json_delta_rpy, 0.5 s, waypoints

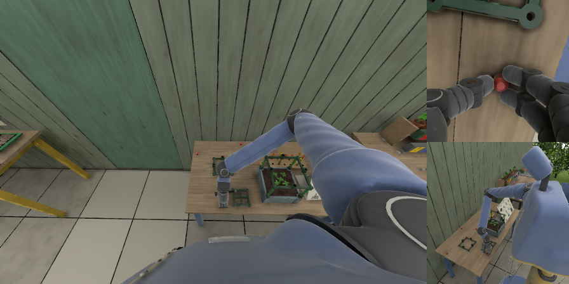R 442 -156 24, 1 -1 -100, -99 14 -1, 7, tips 0 -16 177, 15 15 178, -15 13 178. Base. Camera 132 -24 1035, 63 -15 -76, -23 -97 0

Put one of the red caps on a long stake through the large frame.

{"arm": {"position": {"x": 0.1, "y": -3.7, "z": 15.7}, "rotation": {"roll": 0.0, "pitch": 0.0, "yaw": 0.1}, "grip": 0.00, "thumb": {"thumb_x": 0.0, "thumb_y": 3.2, "thumb_z": -1.9}, "index": {"index_x": 0.0, "index_y": -3.9, "index_z": -1.3}, "middle": {"middle_x": 0.0, "middle_y": -3.2, "middle_z": -1.2}}, "base": {"forward": 0.0, "left": 0.2, "turn_left": 0.0}}
